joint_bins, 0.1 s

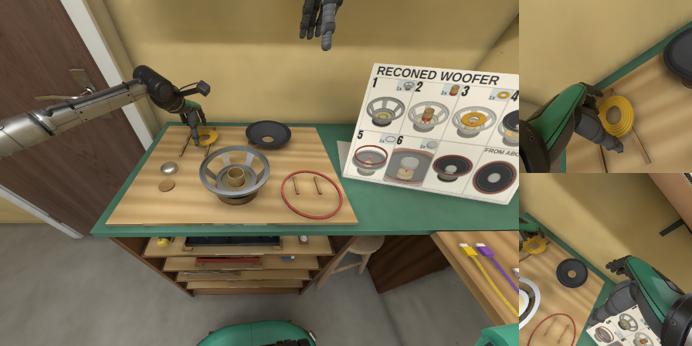R joints 124 40 -73 88 -101 97 -134, 565 -159 326, 0 0 -100, 100 0 0, 96, tips 15 -12 123, 21 106 124, 4 106 125, -13 107 122, -28 104 102. L joints 97 33 -85 71 69 -57 39, 704 127 45, 0 -11 -99, -99 11 -1, 72, tips 16 12 123, 16 -105 123, 6 -44 74, -10 -40 66, -21 -39 59. Torso joints 191. Camera 170 -10 377, 69 -9 -72, -11 -99 2

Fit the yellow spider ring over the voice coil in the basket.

128 128 128 128 128 128 128 255 128 128 128 128 128 128 128 128 128 128 128 128 128 128 128 127 124 128 123 128 128 129 191 128 128 128 128 128 128 128 128 128 128 128 128 128 128 128 128
